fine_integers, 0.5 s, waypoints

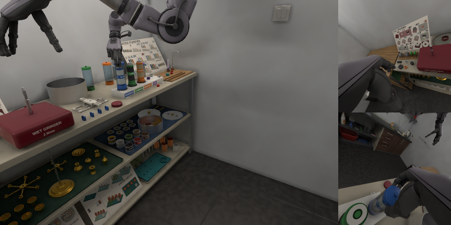R 381 -325 1017, 1 0 -100, 9 100 0, 54, tips 15 13 125, 24 82 125, 5 82 125, -11 40 65, -27 37 59. L 553 286 1184, 0 0 -100, -100 0 0, 96, tips 15 12 123, 26 -105 124, 5 -106 125, -16 -106 122, -40 -102 103. Base. Camera 301 899 1252, -15 -89 -42, -98 17 -3
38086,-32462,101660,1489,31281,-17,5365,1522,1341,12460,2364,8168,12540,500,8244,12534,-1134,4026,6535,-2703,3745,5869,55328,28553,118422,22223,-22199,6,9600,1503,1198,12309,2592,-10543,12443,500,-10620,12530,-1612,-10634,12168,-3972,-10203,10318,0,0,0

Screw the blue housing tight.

38107,-32500,101613,11968,28984,-183,3698,1585,2700,12237,2259,7117,12440,500,7211,12327,-1140,4030,5923,-2706,3741,5452,55331,28532,118408,22217,-22196,8,9600,1500,1198,12309,2592,-10543,12444,500,-10620,12530,-1612,-10634,12168,-3972,-10203,10318,6,9,3
